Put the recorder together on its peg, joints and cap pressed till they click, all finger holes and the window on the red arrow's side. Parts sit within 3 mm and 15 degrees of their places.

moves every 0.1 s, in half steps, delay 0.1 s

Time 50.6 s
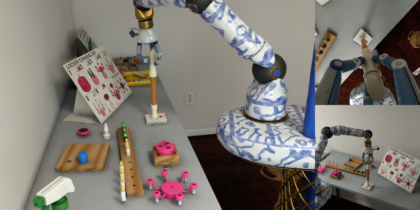C522 R489592597508599510594489531020t500487644i517510645m484513645e532524527

hold
hold
R500510500t500507497i489494495m510492495
R500500500t500501500i499500500m501500500
R500500500t500499500i500501500m500501500
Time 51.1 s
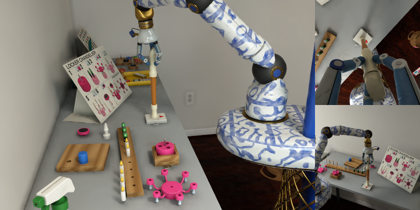C522 R489592597508599510594489531021t500486645i518510645m483513645e532524526

Rt500499499i501501500m499501500
Rt500498500i501500500m499500500
Rt500498500i502501500m498501500
R500498500t500487501i508505500m491503500
R500486500t500481502i513508501m486505501
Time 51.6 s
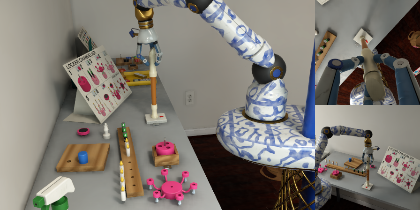C522 R489592597509599509594489531031t500480645i522513645m479516646e532524527

R500468500t500481501i513508501m486505501
R500440500i508504501
R499416498m496501500
R489418484498502501500t500498500
